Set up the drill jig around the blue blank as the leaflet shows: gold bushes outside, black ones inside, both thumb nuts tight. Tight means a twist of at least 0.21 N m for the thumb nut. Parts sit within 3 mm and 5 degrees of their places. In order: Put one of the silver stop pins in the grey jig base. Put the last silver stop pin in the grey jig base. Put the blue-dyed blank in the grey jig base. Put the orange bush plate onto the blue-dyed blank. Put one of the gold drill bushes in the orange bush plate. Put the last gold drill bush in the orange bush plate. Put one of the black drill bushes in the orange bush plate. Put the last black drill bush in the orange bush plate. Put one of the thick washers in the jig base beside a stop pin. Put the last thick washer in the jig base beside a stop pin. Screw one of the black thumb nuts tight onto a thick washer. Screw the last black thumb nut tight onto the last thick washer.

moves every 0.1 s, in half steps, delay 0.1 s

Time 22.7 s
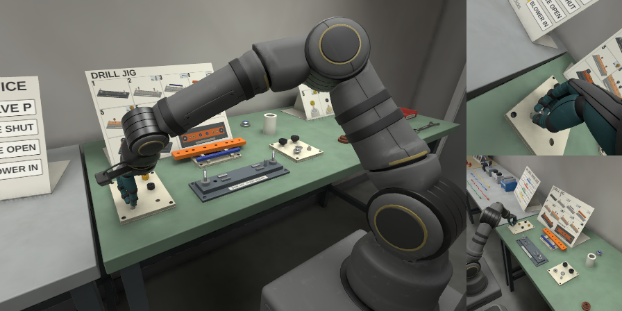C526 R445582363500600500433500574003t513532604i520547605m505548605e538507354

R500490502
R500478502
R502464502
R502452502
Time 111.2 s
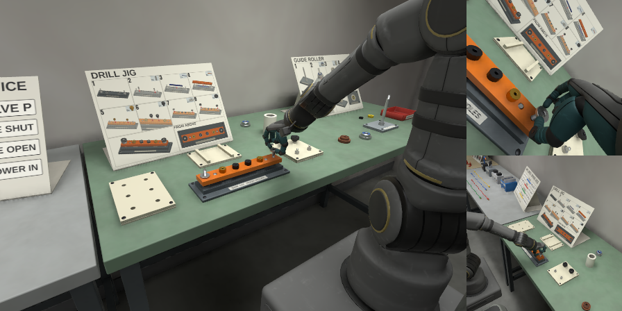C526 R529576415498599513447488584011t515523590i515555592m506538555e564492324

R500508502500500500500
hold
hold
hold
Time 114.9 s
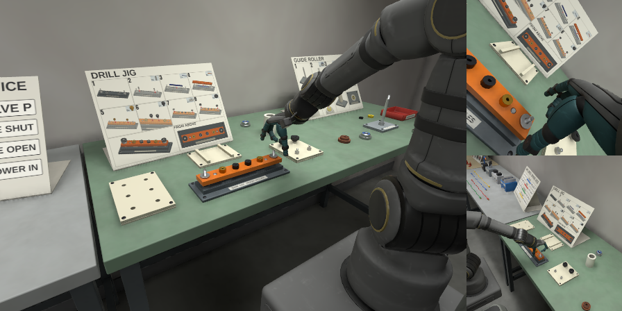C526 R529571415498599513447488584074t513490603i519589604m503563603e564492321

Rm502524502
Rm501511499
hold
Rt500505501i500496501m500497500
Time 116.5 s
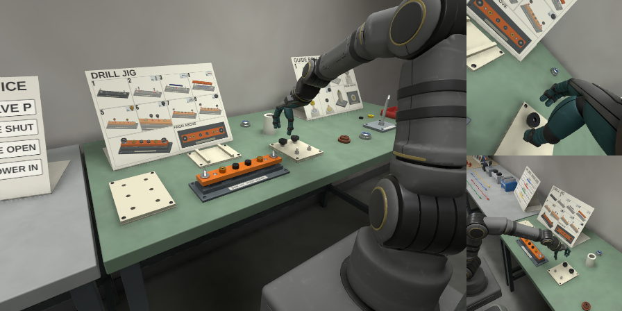C526 R542571449500600501460499591053t513507604i520572605m505572605e570498352

R510542527496506500500
R505536512
R500522504
hold
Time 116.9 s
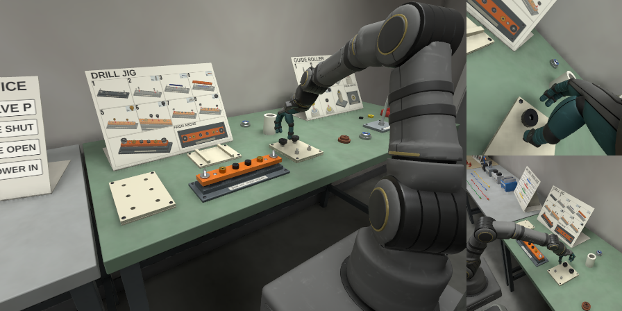C526 R543577451500600500461500592053t513507604i520572605m505572605e570501357

hold
hold
R500512500500502500500t500502500i500498500m500498500
R500524502t500508500i500493500m500493500
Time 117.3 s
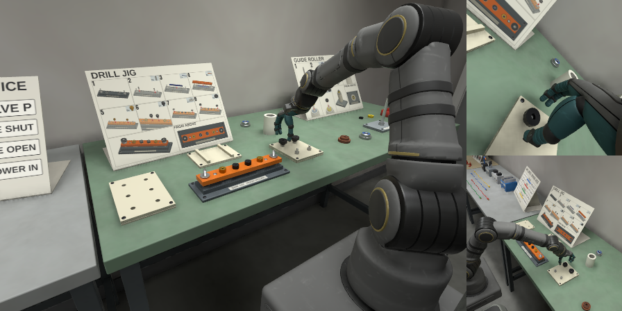C526 R543577451500600500461500592053t513507604i520571605m505572605e570501357

R500530502t500512500i500488500m500488500
R502524502t500512500i500488500m500488500
R500514500t500503500i500499500m500499500
Rt500507499i500497499m500498499
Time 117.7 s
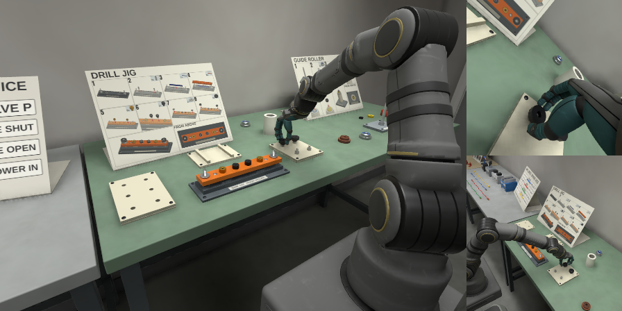C526 R543582451500600500462500593031t513518604i520561605m505562605e570502359

R500502500t500502500i500498500m500497500
Rt500501500i500498500m500498500
Rt500503500i500497500m500497500
Rt501507498i500495499m500497499
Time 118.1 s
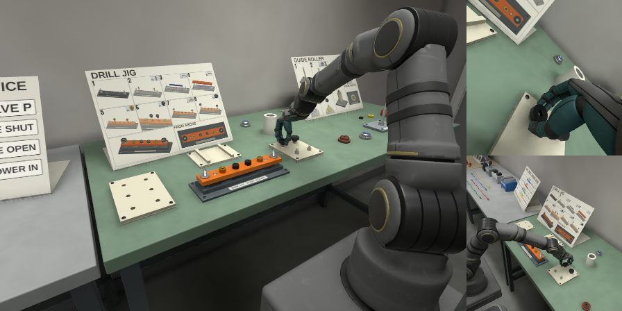C526 R543582451500600500462500593027t513520604i520559605m505559605e570502359

hold
R500498500t500508498i499494499m500495499
R500490500
R500478500
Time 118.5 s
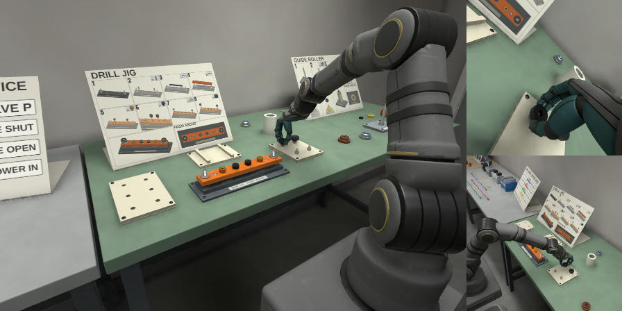C526 R543582451500600500462500593024t513521604i520558605m505558605e570502359

R500464500
R498452498
R491438491
R479430479500498500500
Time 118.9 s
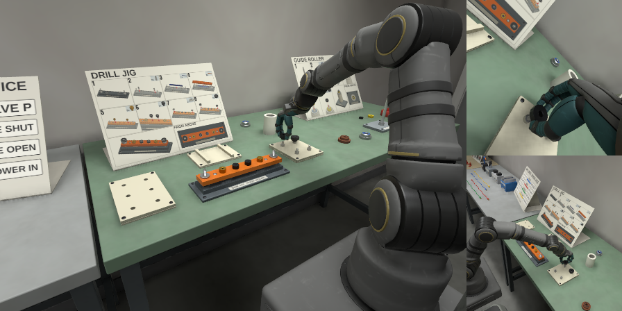C526 R543574451500600500462500593024t512521604i520557605m505558605e570500356

R457442455500494500500
R433462430500492500500
R418482411500492500500
R409494404500494500500
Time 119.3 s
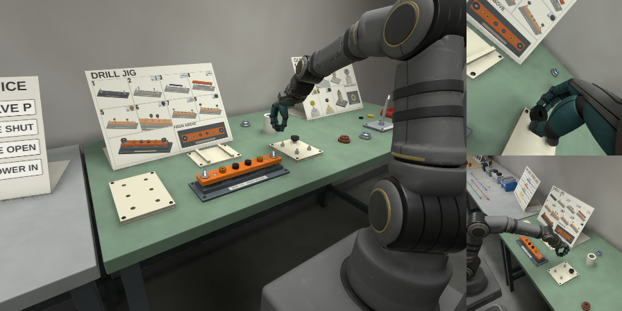C526 R533567441500600500459500591024t512521604i520557605m505558605e567496346

R409498402498494500500
R409500402498492500500
R409500404498492500500
R409500404500492500500
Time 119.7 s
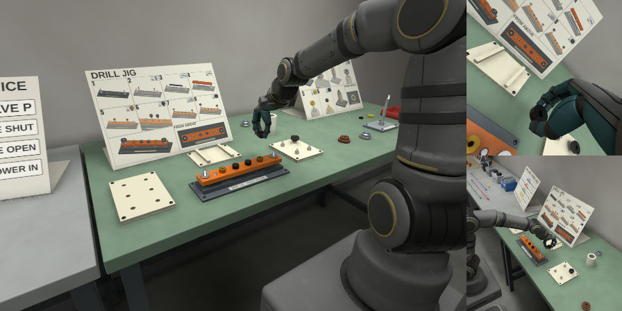C526 R516567422500600500455500589024t512521604i520557605m505558605e564493335

R407498404500492500500
R407498402500492500500
R407498402498494502500
R409500404498494502500
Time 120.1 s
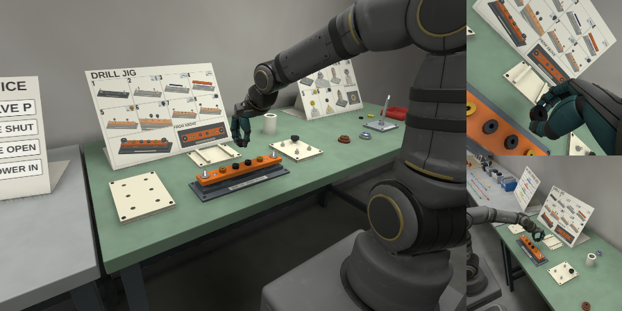C526 R502566407500600501451500587024t512521604i520557605m505558605e563492328

R416500409498494500500
R422500417500494500500
R433502428
R444504442
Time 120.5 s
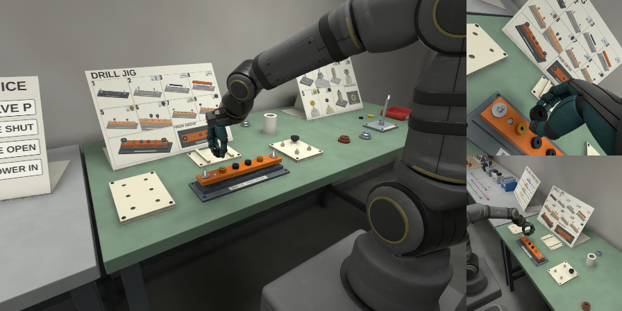C526 R487567391500600501449500586024t512521604i520557605m505558605e562492326

R461510461498498500500
R476514476t502508499
R489514489
R496508496
